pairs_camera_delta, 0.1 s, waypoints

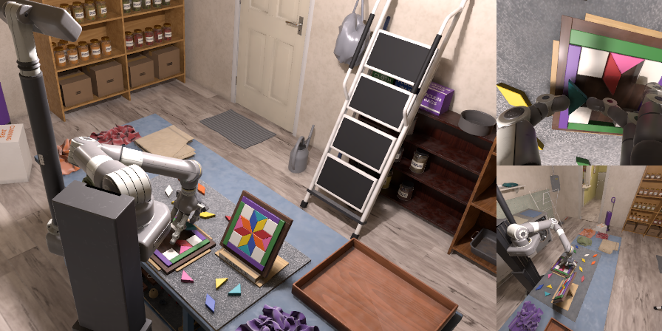R -256 254 2012, -9 84 53, -62 37 -69, 27, tips 0 -28 158, 30 116 164, 0 22 160, -30 111 167. Base. Camera 1435, 6 -82 -57

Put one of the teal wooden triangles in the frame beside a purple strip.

position x=-6 y=+13 z=-1 rotation rx=-1.0 ry=+5.6 rz=+4.2 grip=-15 thumb thumb_x=+0 thumb_y=+1 thumb_z=+0 index index_x=+0 index_y=+0 index_z=+1 middle middle_x=+0 middle_y=-3 middle_z=-2 ring ring_x=+0 ring_y=+0 ring_z=+0 | base forward=+0 left=+0 turn_left=+0.0
